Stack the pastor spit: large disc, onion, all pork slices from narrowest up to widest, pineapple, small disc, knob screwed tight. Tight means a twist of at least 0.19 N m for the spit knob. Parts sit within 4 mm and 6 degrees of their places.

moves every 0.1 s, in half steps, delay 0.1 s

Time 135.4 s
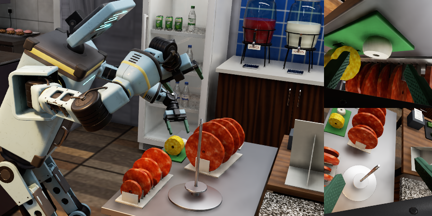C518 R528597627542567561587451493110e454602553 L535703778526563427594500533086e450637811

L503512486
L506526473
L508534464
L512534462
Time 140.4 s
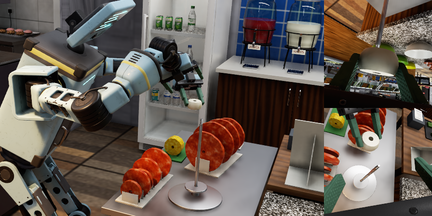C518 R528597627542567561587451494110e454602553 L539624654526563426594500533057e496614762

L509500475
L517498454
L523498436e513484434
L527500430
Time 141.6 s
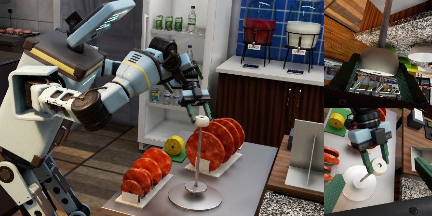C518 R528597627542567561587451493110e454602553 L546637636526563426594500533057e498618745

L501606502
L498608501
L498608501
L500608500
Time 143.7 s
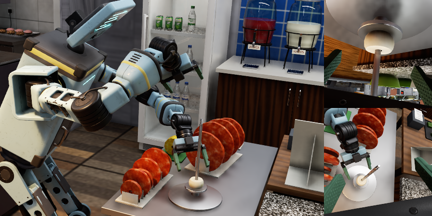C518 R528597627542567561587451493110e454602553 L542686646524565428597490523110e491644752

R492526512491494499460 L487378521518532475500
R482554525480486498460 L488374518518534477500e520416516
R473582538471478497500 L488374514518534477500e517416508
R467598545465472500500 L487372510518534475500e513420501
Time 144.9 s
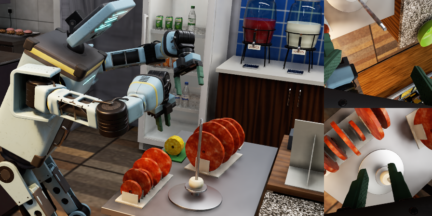C518 R509654653513596523565474571032e470613571 L532604650512581443558447438110e496591747

R467602545469462509500 L495458498504514494500
R468596542472466510500 L500488500501504497500
R472582536476470510500 L502502499
R479558526483478507500
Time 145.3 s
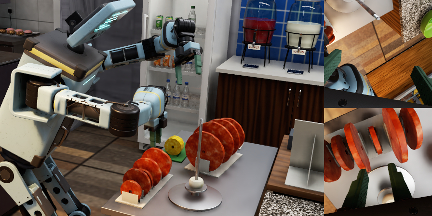C518 R503672661503600506547494588032e476618583 L531598650511582444552447433110e496587744

R488532514491488504500
hold
R500500500
hold
hold
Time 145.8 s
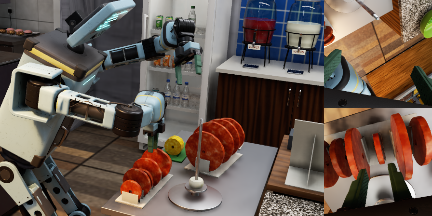C518 R501678664500600500540500592032e478621590 L531598650511582444552447433110e496587744

hold
R499514503e502500504
R499532507
R501546506
R499556503
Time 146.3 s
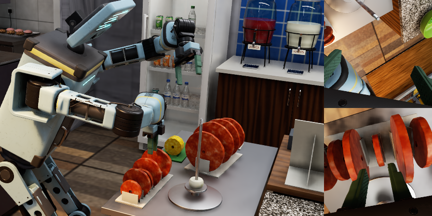C518 R501682665500600500540500592032e478622591 L531598650511582444552447433110e496587744

R500560500
R499562498
R499552498
R500538500500498500500
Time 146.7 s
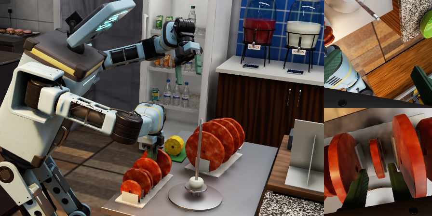C518 R501694665500600500540500592032e477630592 L531598650511582444552447433110e496587744

R500520500
hold
hold
R500500500500500500468
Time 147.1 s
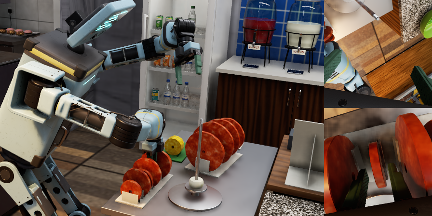C518 R501700665500600500539500592032e477633592 L531598650511582444552447433110e496587744

hold
hold
hold
hold
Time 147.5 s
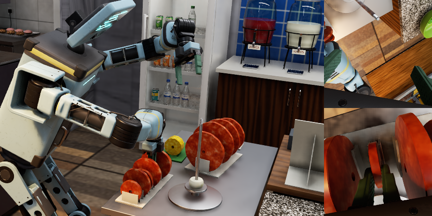C518 R501700665500600500539500592013e477633592 L531598650511582444552447433110e496587744

hold
R500472500e504478498
R500444500502500499500e505464491
R505428496507500497500
R511428489517500493500
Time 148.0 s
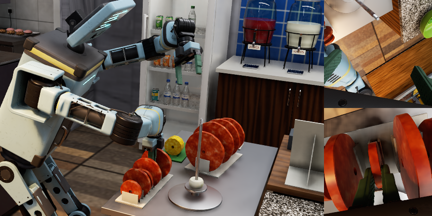C518 R501694665501600500539499592012e477628592 L531598650511582444552447433110e496587744

R526414478533502486500
R534406468546502480500
R538400462553502475500e437488388
R540396461555502472500e429492395
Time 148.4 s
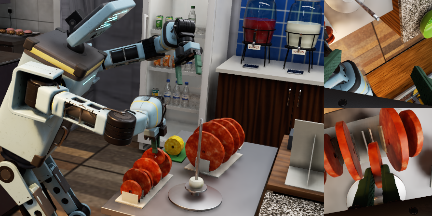C518 R506675660511597523539475589012e471624576 L531598650511582444552447433110e496587744

R542392460555504472500e423502407
R542394460555504472500e427504425
R544392460555506470500
R546392459555508470500
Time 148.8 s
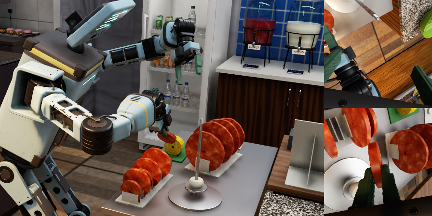C518 R515652651530575559531434569012e456623555 L531598650511582444552447433110e496587744

R550396459555510470500
R558408458554510473500
R573432456554510473500
R585456455552510474500
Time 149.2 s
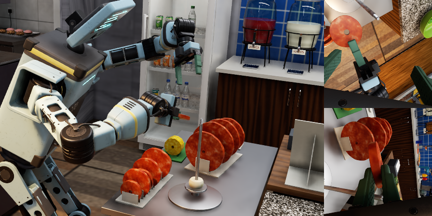C518 R525630642547538580516408535012e444627547 L531598650511582444552447433110e496587744

R579486462543508478500
R564504473532504484500
R538508486518502492500
R512504497
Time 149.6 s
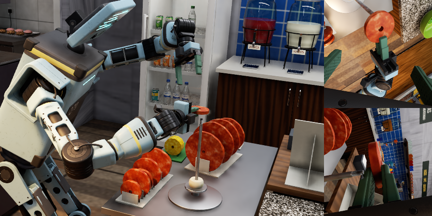C518 R541624633554503584501400503012e445644554 L531598650511582444552447433110e496587744

hold
hold
hold
hold
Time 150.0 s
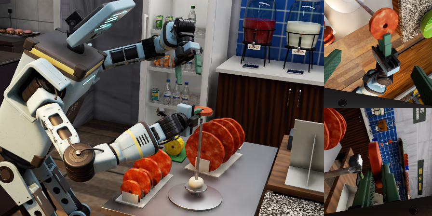C518 R543625633555500584500400500012e445646556 L531598650511582444552447433110e496587744

hold
R501500502
hold
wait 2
R499514503
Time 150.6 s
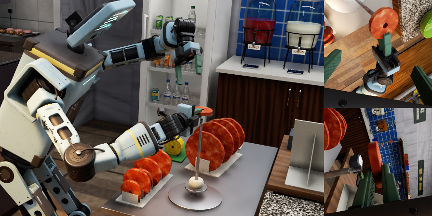C518 R543625633555500584500400500012e445646556 L531598650511582444552447433110e496587744

R500528504
R501538502
R501542502e492520508
R500546500e491522508
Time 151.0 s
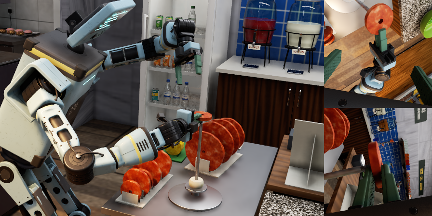C518 R543631633555500584500400500012e444649557 L531598650511582444552447433110e496587744

R500556500e488530514
R500576500e485542522
R501594502e483552531
R501604502e481554536
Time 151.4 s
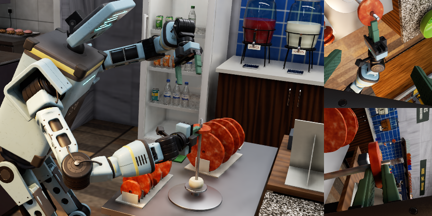C518 R543646633555500584500400500012e442656560 L531598650511582444552447433110e496587744

R501608502e482550540
R501608502
R501608502
R501606502
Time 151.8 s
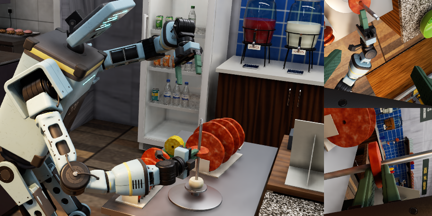C518 R543670633555500584500400499012e438667569 L531598650511582444552447433110e496587744

R501600502497500499500
R501582502
R501556502
R501528502e506502508
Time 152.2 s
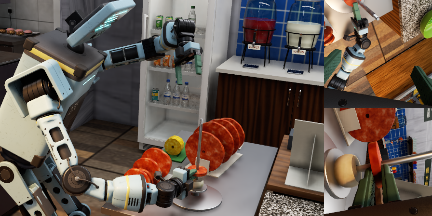C518 R543691633555500584500400500012e438675581 L531598650511582444552447433110e496587744

hold
R501500502
hold
R501500502500500500515
R501500502500500500508
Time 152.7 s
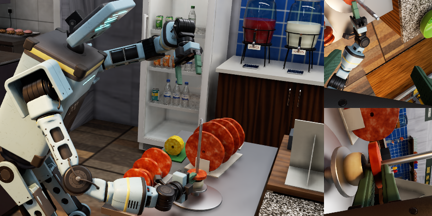C518 R543692633555500584500400500012e438675580 L531598650511582444552447433110e496587744

hold
hold
hold
hold
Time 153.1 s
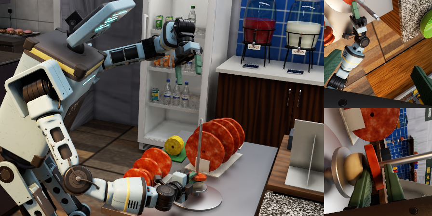C518 R543692633555500584500400500021e438675580 L531598650511582444552447433110e496587744

R490498481
R475498463498498501511
R469500459492496508500
R467502468482494514500
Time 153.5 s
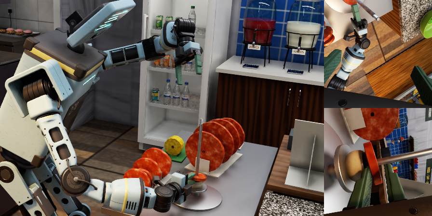C518 R540692630554501584500400501029e436674578 L531598650511582444552447433110e496587744

R456498479470488521500
R444494485460482528500
R436492488455480532500
R431490490451482534500
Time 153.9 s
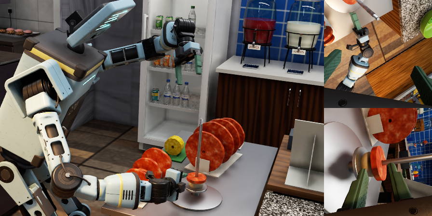C518 R531691625545527585514404523032e432665562 L531598650511582444552447433110e496587744

R429486491451482534500
R427484492452482536500
R428484494452484536500
R428484494450486535500e532442489
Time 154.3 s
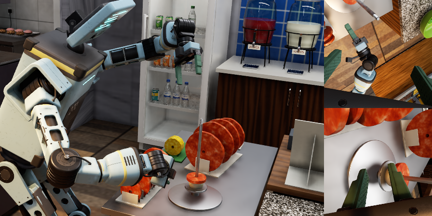C518 R516688623523565573531425558032e434647549 L531598650511582444552447433110e496587744

R428484494450488535500
R428484494450490535500
R429488496448490535500
R433492496449492533500
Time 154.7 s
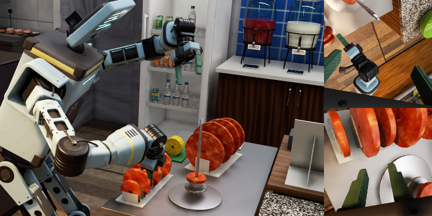C518 R500685621498590544540461583032e441637549 L531598650511582444552447433110e496587744

R445498499457492527500
R460502502468494522500
R477500501482496514500
hold
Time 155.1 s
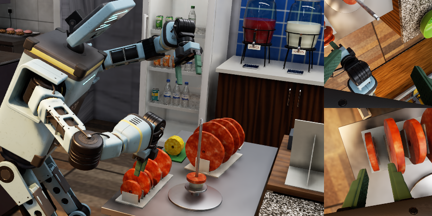C518 R488684621478597513541497591032e451634554 L531598650511582444552447433110e496587744

hold
hold
R496520500500498500500
R491540499
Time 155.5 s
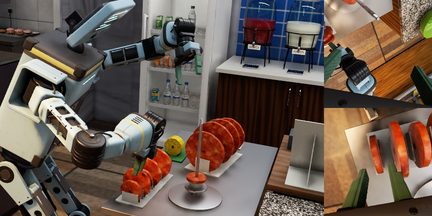C518 R487684621476597510540500592032e452634555 L531598650511582444552447433110e496587744

R489552500
R486554504e491516499
R487548505
R491536504
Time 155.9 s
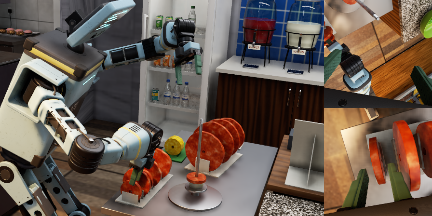C518 R485695621476597510539500592032e450638555 L531598650511582444552447433110e496587744

R496518502
hold
R500500500
R500500500500500500468
hold
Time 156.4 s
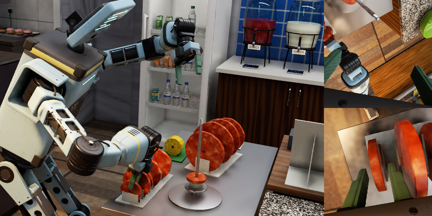C518 R484699621476597510539500592032e449640556 L531598650511582444552447433110e496587744

R500502500
hold
hold
hold
R500472500
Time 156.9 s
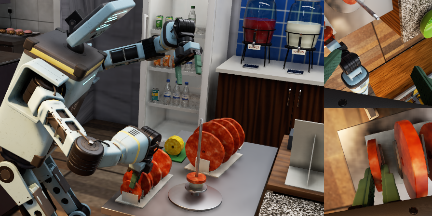C518 R484699621476597510540500592012e449640556 L531598650511582444552447433110e496587744

R501440502
R503414501501500497500
R503402503503500497500
R515390504511504491500
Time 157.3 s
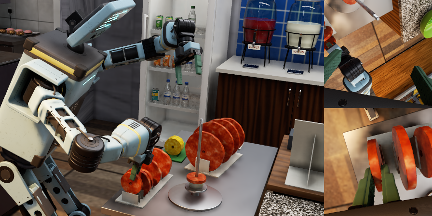C518 R484688621477597510539500592012e450636555 L531598650511582444552447433110e496587744

R525384507518506486500e497452482
R537382510526508480500e491454478
R549380514534510472500e484462477
R559386516540510466500
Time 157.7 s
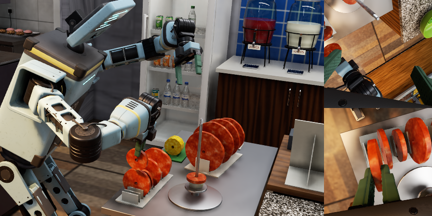C518 R489663623488597523542483589012e449626551 L531598650511582444552447433110e496587744

R566390517543512462500
R572402517546516461500
R576412515547516458500
R580424514547518458500
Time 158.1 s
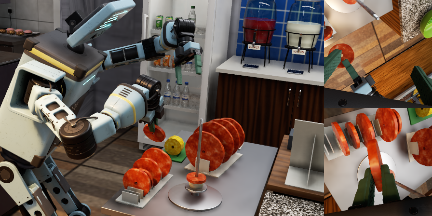C518 R503639627517583552540446574012e445623547 L531598650511582444552447433110e496587744

R582436515548518460500
R586452513549518462500
R589468514549518462500e493550509
R590492518552518463500e499566522
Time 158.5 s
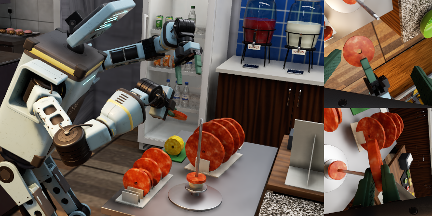C518 R521624630546551573526414544012e441629546 L531598650511582444552447433110e496587744

R588512517550518465500
R574526514542516471500
R553530512531512476500
R527520506516506487500
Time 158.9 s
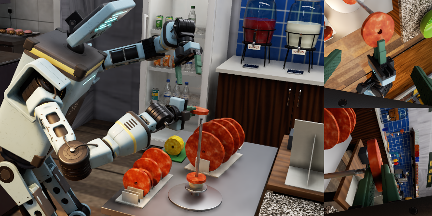C518 R539625633563510577506400508012e442645553 L531598650511582444552447433110e496587744

hold
R501502502502502499500
hold
hold
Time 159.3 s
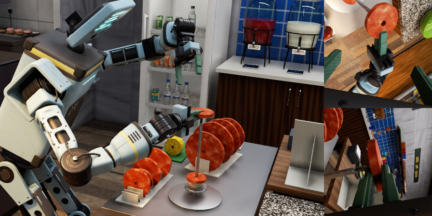C518 R542627634565500576500400500012e442651557 L531598650511582444552447433110e496587744

R497516499
R497534499
R499544498
R500548500
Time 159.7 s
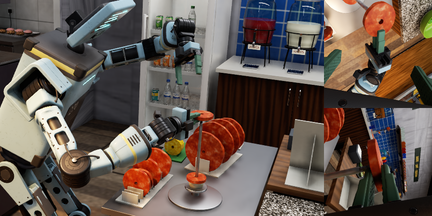C518 R542631634565500576500400500012e441653558 L531598650511582444552447433110e496587744

R500566500
R500586500
R502600499
R503606501e477554542
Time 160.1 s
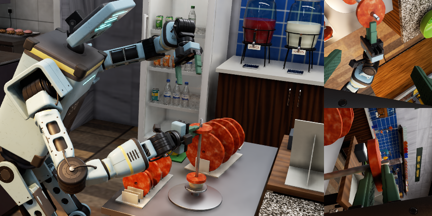C518 R542646633565500576500400500012e437662563 L531598650511582444552447433110e496587744

R501610502
R500608500
R500606500498500501500
R500602500
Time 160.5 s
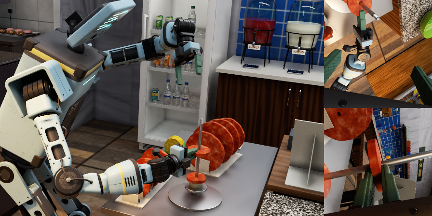C518 R542669633565499576500400499012e432674574 L531598650511582444552447433110e496587744

R502582499
R503558501
R501530502
hold
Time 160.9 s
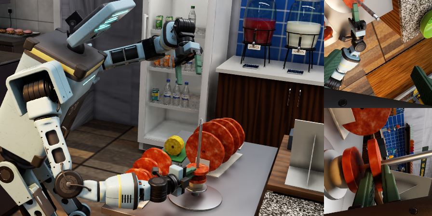C518 R542688633565500576500400500012e430680583 L531598650511582444552447433110e496587744

hold
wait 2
R502498499
hold
hold
